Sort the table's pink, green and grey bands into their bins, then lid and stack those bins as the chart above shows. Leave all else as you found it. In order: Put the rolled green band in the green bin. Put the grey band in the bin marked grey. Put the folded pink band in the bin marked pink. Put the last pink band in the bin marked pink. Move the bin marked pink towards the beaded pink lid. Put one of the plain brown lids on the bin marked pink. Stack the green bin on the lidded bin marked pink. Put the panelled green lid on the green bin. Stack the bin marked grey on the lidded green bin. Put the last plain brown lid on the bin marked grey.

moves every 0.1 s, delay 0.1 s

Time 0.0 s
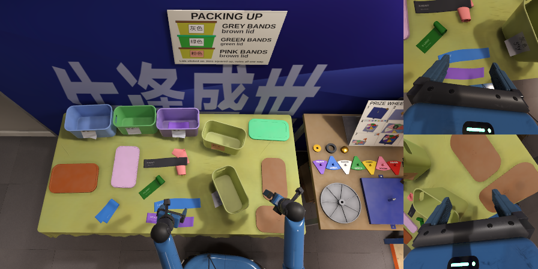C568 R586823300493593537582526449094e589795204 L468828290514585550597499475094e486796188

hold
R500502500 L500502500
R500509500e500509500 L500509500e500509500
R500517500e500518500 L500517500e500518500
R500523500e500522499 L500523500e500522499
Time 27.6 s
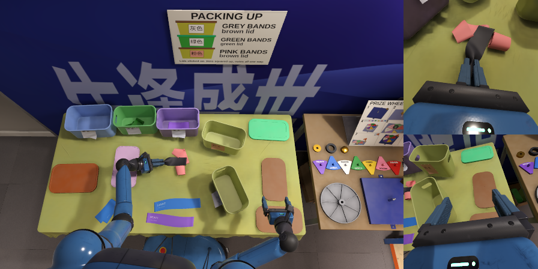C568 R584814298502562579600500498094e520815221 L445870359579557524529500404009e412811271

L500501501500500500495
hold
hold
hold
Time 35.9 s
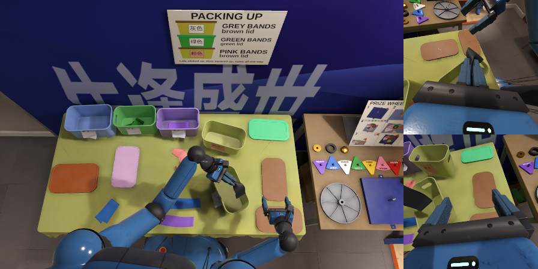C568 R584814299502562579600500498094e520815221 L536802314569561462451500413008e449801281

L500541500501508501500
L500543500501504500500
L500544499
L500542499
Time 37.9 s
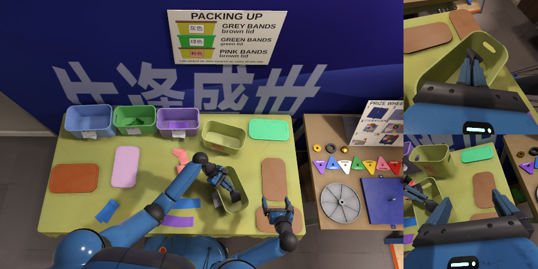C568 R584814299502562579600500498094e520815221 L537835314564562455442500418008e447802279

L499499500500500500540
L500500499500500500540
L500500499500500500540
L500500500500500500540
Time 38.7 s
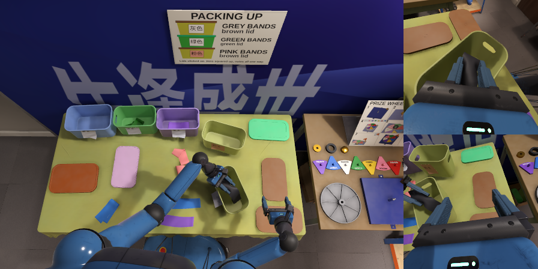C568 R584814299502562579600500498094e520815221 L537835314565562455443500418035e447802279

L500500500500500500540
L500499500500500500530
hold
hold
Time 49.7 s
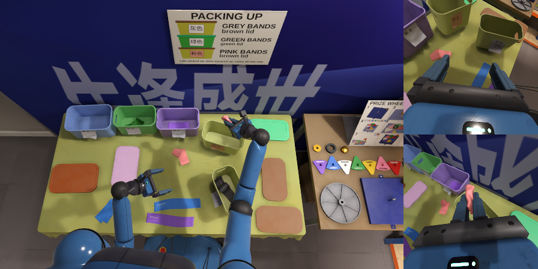C568 R531799388449561560577500564015e541791282 L459814321572562532541500409094e418814231

R497546501497505498500
R499543501497504498500
R500542501498504498500
R500542501498504498500
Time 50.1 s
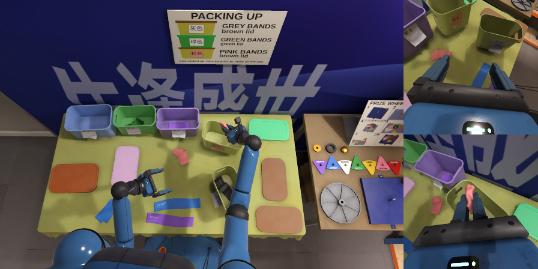C568 R530816389454565561580501560015e537796278 L459814321572562532541500409094e418814231

R500541501498504498500
R500535501498504498500
R500527501499503499500
R500514500
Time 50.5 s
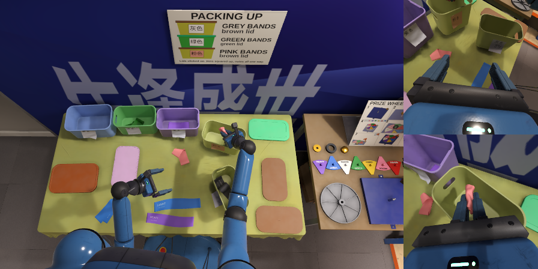C568 R530834390460568561584500555015e536798276 L459814321572562532541500409094e418814231

R500504499500501500500
hold
R500499500
R500499500500500500540
R500499500500500500540
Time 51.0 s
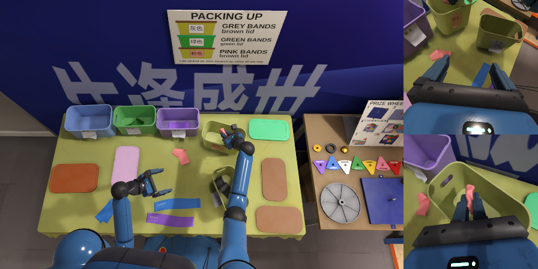C568 R530838390461568562584500554015e535798275 L459814321572562532541500409094e418814231

R500499500500500500540
R500499500500500500540
R500500500500500500540
R500500500500500500540
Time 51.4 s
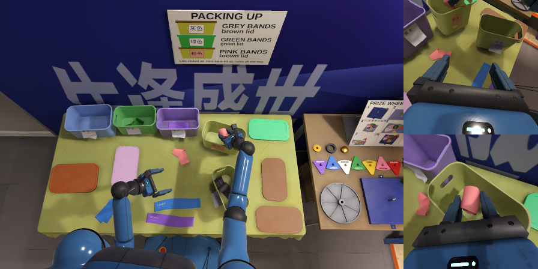C568 R530838390461568562584500554050e535798276 L459814321572562532541500409094e418814231

R500500500500500500539
hold
hold
hold
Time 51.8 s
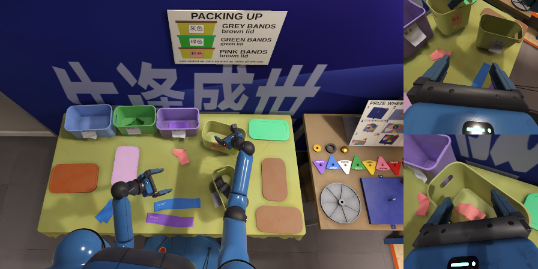C568 R530838390461568562584500554094e535798276 L459814321572562532541500409094e418814231

R500498499
R501490498501500501500
R502482497502500501500
R503474496503500502500
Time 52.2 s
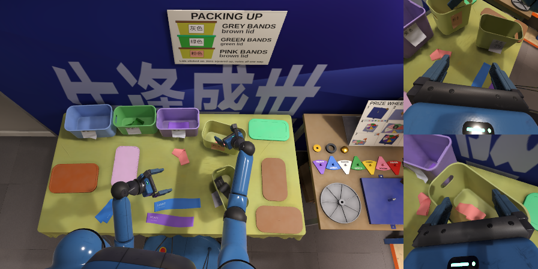C568 R530836389460567562584500554094e535798275 L459814321572562532541500409094e418814231

R503469495504500503500
R503472495504500502500
R503480496503500502500
R501490498
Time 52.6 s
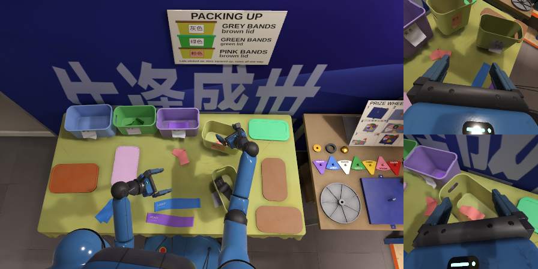C568 R532824387458563566584500554094e536800272 L459814321572562532540500409094e418814231

hold
hold
hold
hold
hold
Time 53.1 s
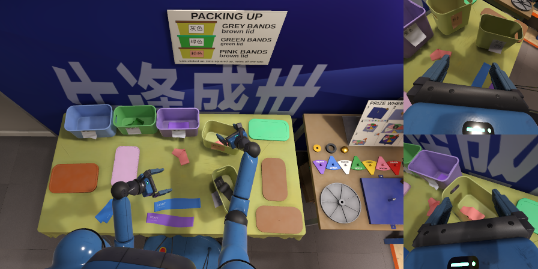C568 R532822387458562566584500554094e536800272 L459814321572562532541500409094e418814231

R497499486 L500509512500501500486
R494499470 L500519525500502499500
R492501458 L499526535501503498500
R491500451 L499530541501504498500
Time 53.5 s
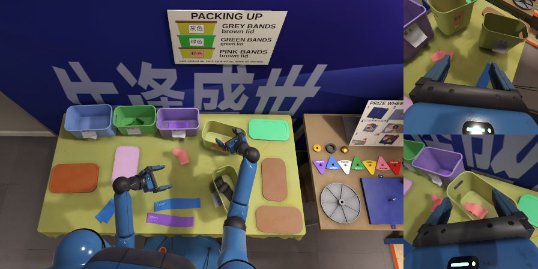C568 R530822378458561567584500554094e535803266 L459820328574561530538499408083e417815235

R490500448 L499532543501504499500
R490500449 L499532543501504499500
R492501457 L499532543501504498500
R494501468 L499532544501504498500
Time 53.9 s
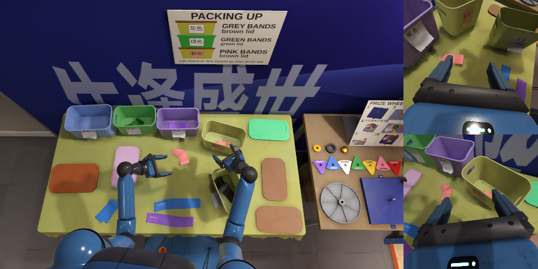C568 R527822359458561567584500553094e530812247 L459832344577559526533500406080e417815251

R496500483 L499533544501504499500
L499532542501504499500
L499527536500503499500
L499520527500502500500
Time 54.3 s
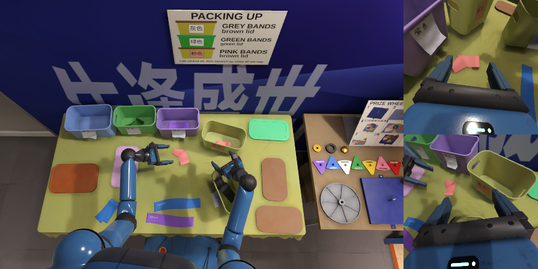C568 R525822350458561567584500554094e528814239 L459848365581555521525500403080e416811271

L499510514
hold
hold
R500500499
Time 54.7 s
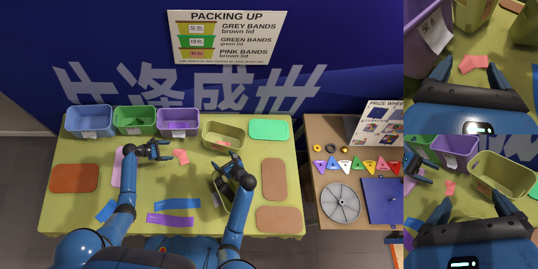C568 R525822350458562566584500554094e528814240 L458852371581556520524500403080e415808280

hold
L500500501
hold
hold
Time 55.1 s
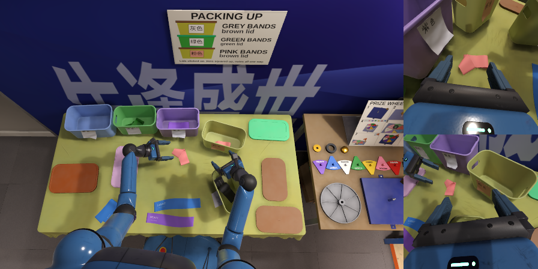C568 R525822350458562566584500554094e528814239 L458852371581556520524500403080e415808280

R500500500
hold
hold
L507512502500502500500
L514525505500504500500
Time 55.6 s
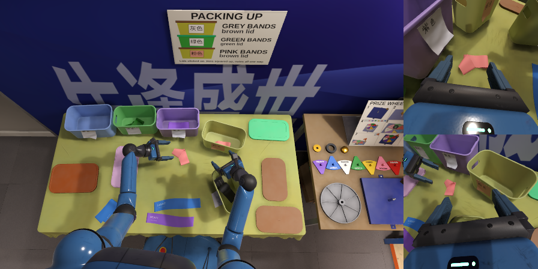C568 R525822350458562566584500554094e528814240 L458852371581556520524500403080e415808280

L517533506500504500500
L516535506501504500500
L510530503
L504521501500501500500
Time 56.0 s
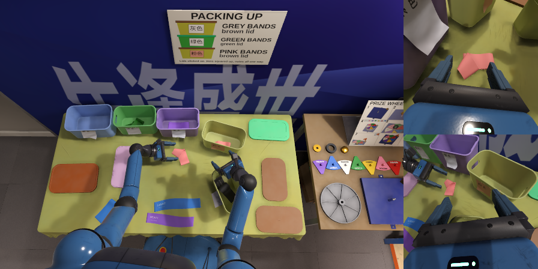C568 R525822350458562566584500554094e528814240 L465865373582555515518500402080e417803290

L500511499
hold
hold
hold
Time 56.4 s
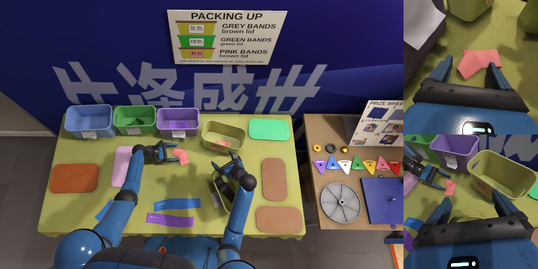C568 R525822350458561566584500554094e528814240 L466870373582555515517500402080e418799295

L500502499500500501460
L500502499500500501460
L499502499500500501460
hold
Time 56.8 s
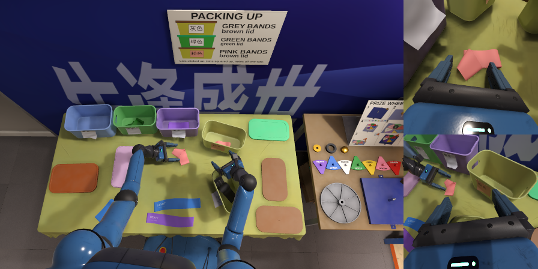C568 R525822350458561566584500554094e528814240 L466870373582555515517500402079e418799295

L500502500500500500460
L500502500500500500460
L500502500500500501490
R500500501 L500502501500500501490
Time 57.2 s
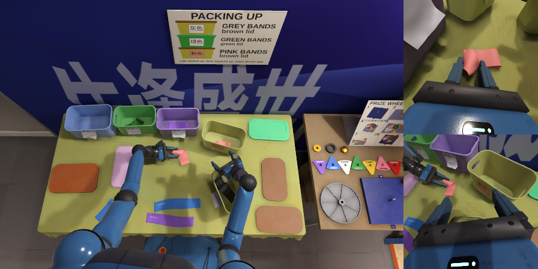C568 R525822350458561567584500554094e528814240 L466870373582555514517500401028e417799295

L500502501500500501490
L500502500500500500491
L501502500500499500491
L501502500500499501490
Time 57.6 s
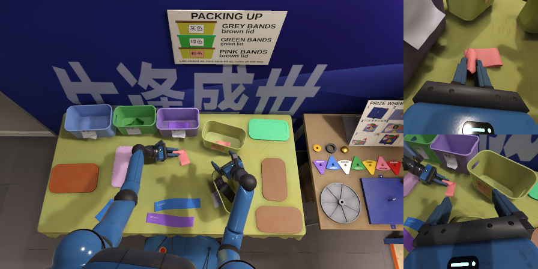C568 R525822350458561566584500554094e528814240 L466870373582555514517500401014e417799295

L501502500500500501495
L501502500500500500495
L501502500500500500495
L501502499500500500494
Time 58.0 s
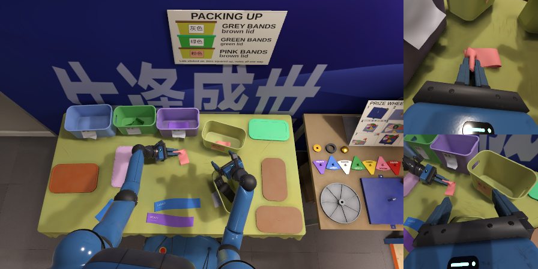C568 R525822350458561566584500554094e528814240 L466870373582555515517500402012e417799295

L501502500500500501495
hold
hold
hold
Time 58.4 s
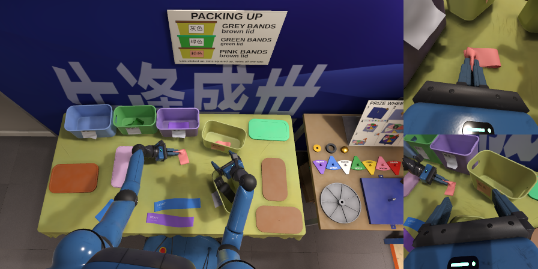C568 R525822350458561566584500554094e528814240 L466870373582555514517500401008e417799295

hold
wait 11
L501500500
L501490500
L501477500
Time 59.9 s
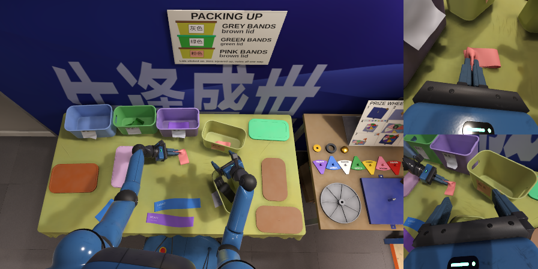C568 R525822350458562566584500554094e528814240 L466870373582556514517500401007e418799295

L500463500
L499453499
L500448499500500499500
L500447500
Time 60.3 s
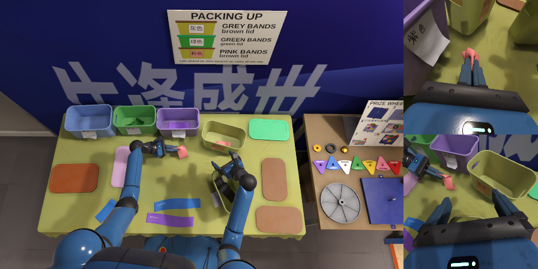C568 R525822350458562566584500554094e528814240 L466856374582556514517500401007e418804287

L502447501
L505448501500499500500
L510448502500498500500
L515449503500498500500
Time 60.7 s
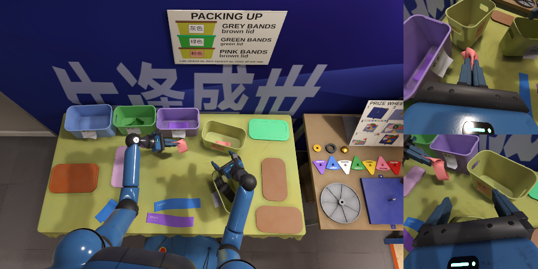C568 R525822350458562566584500554094e528814240 L467830374581556516519500402007e418805285

L521452505500497500500
L526455507499496500500
L530457508500495500500
L532459508500495500500
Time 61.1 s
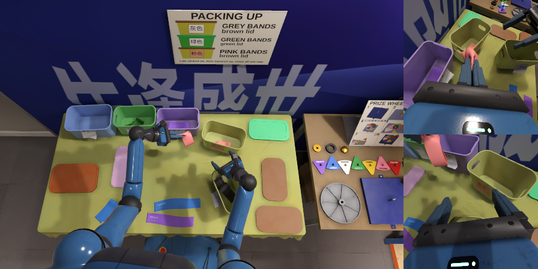C568 R525822350458562566584500554094e528814240 L477809376580557519524500403007e422803289

L534461508500495500500
L537464509500494500500
L541469510500494500500
L544474510500494500500
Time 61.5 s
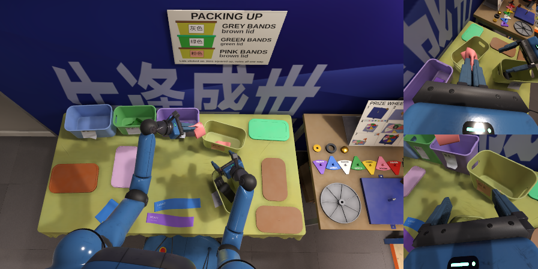C568 R525822350458562566584500554094e528814240 L493793380578557526532500405007e429798296

L546480511500494501500
L548487512500494501500
L549494512500494500500
L548499511500494500500
